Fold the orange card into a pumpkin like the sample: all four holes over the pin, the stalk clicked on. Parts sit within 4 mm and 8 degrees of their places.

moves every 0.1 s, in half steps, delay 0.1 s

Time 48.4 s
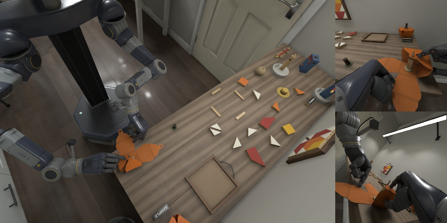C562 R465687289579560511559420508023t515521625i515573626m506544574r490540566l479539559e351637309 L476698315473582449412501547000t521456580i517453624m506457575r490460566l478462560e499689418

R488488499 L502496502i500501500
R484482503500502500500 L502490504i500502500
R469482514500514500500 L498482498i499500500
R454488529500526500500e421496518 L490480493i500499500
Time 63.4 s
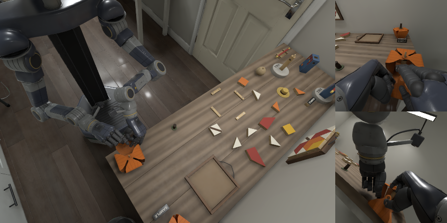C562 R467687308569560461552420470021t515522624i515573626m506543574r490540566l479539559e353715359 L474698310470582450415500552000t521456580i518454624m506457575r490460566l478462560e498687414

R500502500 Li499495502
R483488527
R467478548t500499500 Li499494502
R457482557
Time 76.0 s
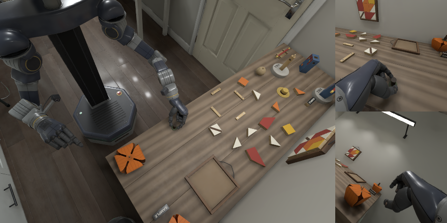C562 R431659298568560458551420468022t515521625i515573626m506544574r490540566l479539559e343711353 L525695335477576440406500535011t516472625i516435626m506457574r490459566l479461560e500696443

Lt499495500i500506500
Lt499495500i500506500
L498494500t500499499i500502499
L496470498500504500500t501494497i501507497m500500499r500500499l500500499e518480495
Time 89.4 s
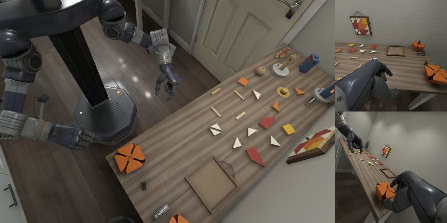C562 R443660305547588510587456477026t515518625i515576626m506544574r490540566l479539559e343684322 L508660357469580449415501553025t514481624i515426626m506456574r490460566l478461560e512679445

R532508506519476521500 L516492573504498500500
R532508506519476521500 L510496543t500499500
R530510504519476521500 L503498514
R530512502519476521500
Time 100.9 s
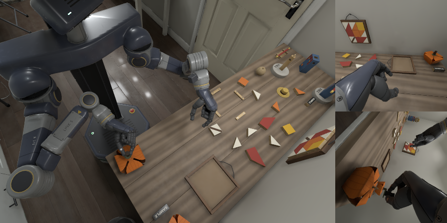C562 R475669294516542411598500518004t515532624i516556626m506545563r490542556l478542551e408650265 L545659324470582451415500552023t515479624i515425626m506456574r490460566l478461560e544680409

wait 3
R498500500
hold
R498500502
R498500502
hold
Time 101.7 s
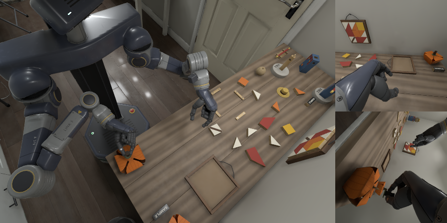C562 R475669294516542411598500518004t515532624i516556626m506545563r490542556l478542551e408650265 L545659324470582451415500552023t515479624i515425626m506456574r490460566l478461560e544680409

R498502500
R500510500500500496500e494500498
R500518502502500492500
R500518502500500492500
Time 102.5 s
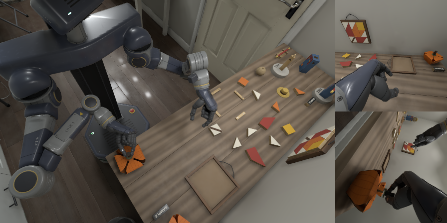C562 R475673294518542411598495518004t515532624i516556626m506545563r490542556l478542551e407652265 L545659324470582451415500552023t515479624i515425626m506456574r490460566l478461560e544680409

R498510500
R498506500
R498504500
hold
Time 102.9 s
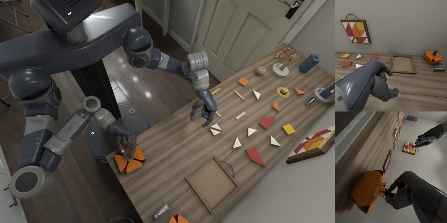C562 R475675294518542411598496518004t515532624i516556626m506545563r490542556l478542551e406653265 L545659324470582451415500552023t515479624i515425626m506456574r490460566l478461560e544680409

hold
hold
R498508502t503520493i503482492
R498518502i504481492
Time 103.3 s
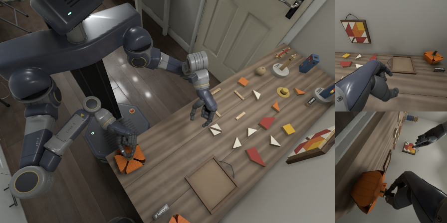C562 R475676294518542411598495518004t515532624i516556626m506545563r490542556l478542551e406653265 L545659324470582451415500552023t515479624i515425626m506456574r490460566l478461560e544680409

R498522502
R496522500
R496528502
R494536500
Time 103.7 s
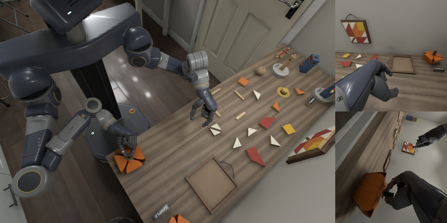C562 R476678294519540410598493518004t515529625i526551624m506545563r490542556l478542551e406654265 L544658325470582451415500552023t515479624i515425626m506456574r490460566l478461560e544680409

R494536498
R494536496t504526492i495491496
hold
R494528494
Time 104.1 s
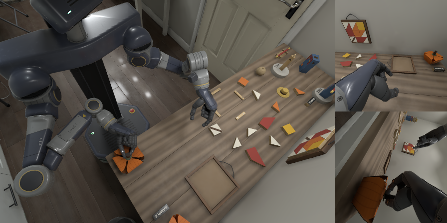C562 R476680295519540410598493518005t509525625i520545621m506545563r490542556l478542551e407656266 L545659325470582451415500552023t515479624i515425626m506456574r490460566l478461560e544680409

R498516492i501491495e494494498
R500504492
R500500492
R498502496
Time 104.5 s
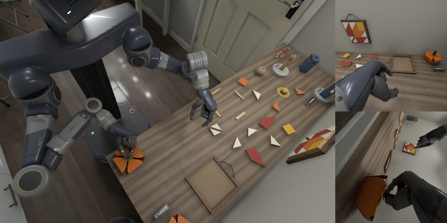C562 R475679294518541411598494517003t514528625i523547622m506545563r490542556l478542551e407655266 L544658325470582451415500552023t515479624i515425626m506456574r490460566l478461560e544680409

R498500496i496493497
R498496498
Ri497490495
Rt503512496i501490496r500501499
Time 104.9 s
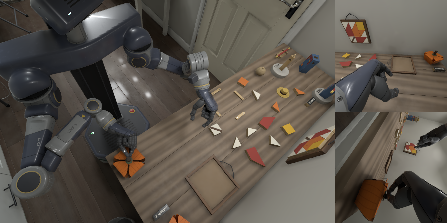C562 R475679294518542411598495518000t513539622i518548623m506545563r490542556l478542551e406654265 L545659324470582451415500552023t515479624i515425626m506456574r490460566l478461560e544680409

Rt504514495i502488494
Rt502500502i498503502m500499512r500498510l501497509
Rt502493502i498510503m500499508r500498508l501498506 L498500500
R498500502t502485502i497522502m500500506
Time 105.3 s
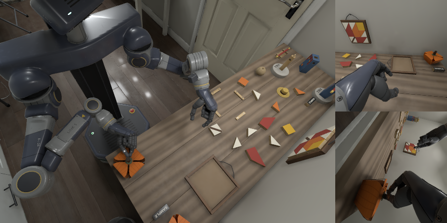C562 R475678294518542411598496518000t513538623i518549624m506544569r490541561l479539555e407654265 L545658324470582451415500552023t515479624i515425626m506456574r490460566l478461560e544680409

R496500504t501486501i498520501m500500503r500500502l500500502
R496500504t500490500m500500502r500500502
Rm500500502
Rm500500501r500499501l500500501
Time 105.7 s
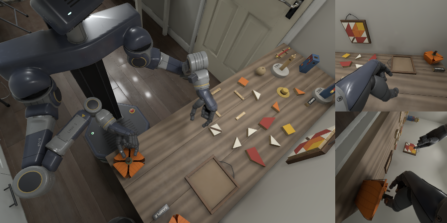C562 R475678294518542411598496518018t515524625i515570626m506544573r490541565l479539559e407654265 L545659324470582451415500552023t515479624i515425626m506456574r490460566l478461560e544680409

hold
R497498490
R495498480
R495498476
R495500482
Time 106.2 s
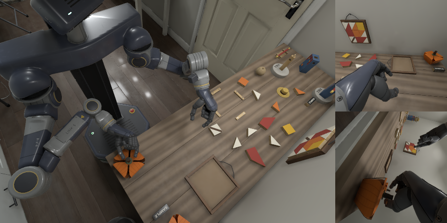C562 R475678292518542411598495518019t515523624i515571626m506544574r490540566l478539559e404654265 L545659324470582451415500552023t515479624i515425626m506456574r490460566l478461560e544680409

R497500490
hold
R498498500
hold
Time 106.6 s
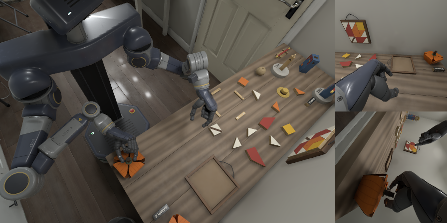C562 R475678290518542411598496518019t515523624i515571626m506544574r490540566l478539559e399653264 L545659324470582451415500552023t515479624i515425626m506456574r490460566l478461560e544680409

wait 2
Rt500505500i500494500
hold
Rt500505500i500494500
Rt500504500i500493500
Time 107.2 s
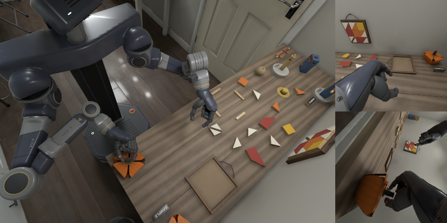C562 R475678290518542411598496518014t515526624i515567626m507544574r490540566l478539559e399653264 L545659324470582451415500552023t515479624i515425626m506456574r490460566l478461560e544680409

Rt500504500i500493500
Rt500504500i501493500
Rt500504500i501493500
Rt500501500i500497499
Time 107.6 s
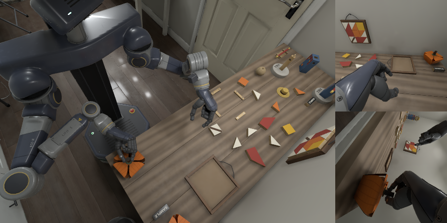C562 R475678290518542411598496518006t515531624i516560626m507544574r490540566l478539559e399653264 L545659324470582451415500552023t515479624i515425626m506456574r490460566l478461560e544680409

Rt501506498i501492497m500500499l501500499
Rt501512496i502488495m500500497r500500497l501500497
Rt501515495i502486495
Rt501510497i501491497m500500497r500500497
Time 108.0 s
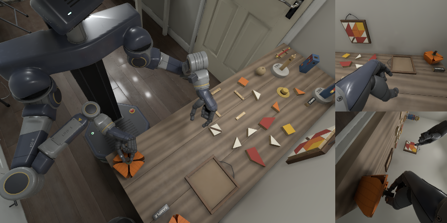C562 R475678290518542411598496518004t515531624i516557625m507544573r490540565l479539558e399653264 L545659324470582451415500552023t515479624i515425626m506456574r490460566l478461560e544680409

Rt501506498i501495498m500500497r500500497l501500498
Rm500500497l500500498
Rm500500497r500500497l500500498
Rm500500497r500501498l500501498
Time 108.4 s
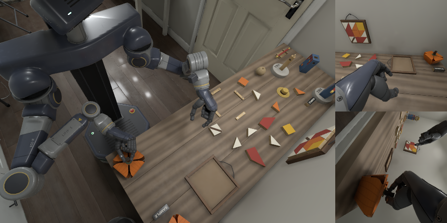C562 R475678290518542411598496518004t515531624i516557625m507544569r490540561l479539555e399653264 L545659324470582451415500552023t515479624i515425626m506456574r490460566l478461560e544680409

hold
hold
Rm500500499r499501499l500501499
R498496502
R498492502
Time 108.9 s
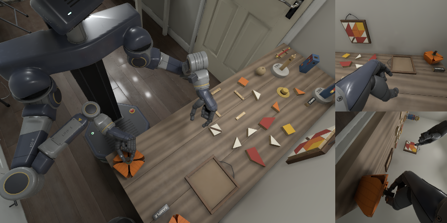C562 R475678290518542411598496518005t515531624i516557625m507544566r490541559l479540553e399653264 L545659324470582451415500552023t515479624i515425626m506456574r490460566l478461560e544680409

R498488500
R498490500
hold
hold
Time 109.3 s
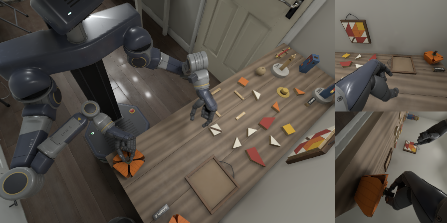C562 R474676290518542411598495518005t515531624i516557625m507544566r490541558l478541553e399652264 L545659324470582451415500552023t515479624i515425626m506456574r490460566l478461560e544680409

hold
R498502500
R498506500
R498508502
R498506502
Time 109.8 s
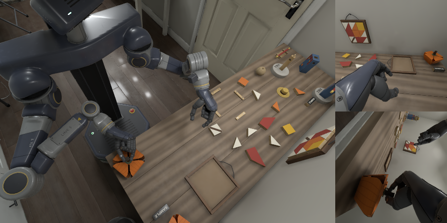C562 R474677289518542411598496518005t515531624i516557625m507544566r490541558l478541553e399653264 L545659324470582451415500552023t515479624i515425626m506456574r490460566l478461560e544680409

hold
hold
hold
Rt500503499i500497499
Rt499500500i500499500
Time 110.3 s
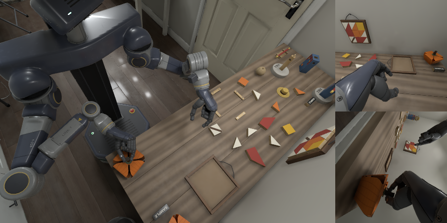C562 R475678290518542411598496518005t515531624i516557625m507544566r490541558l478541553e399653264 L545659324470582451415500552023t515479624i515425626m506456574r490460566l478461560e544680409

Rt500499500i500502500
Rt500497500i500503500
Rt501496500i500504500
Rt500492500i499511500m500500502r500500502l500500501
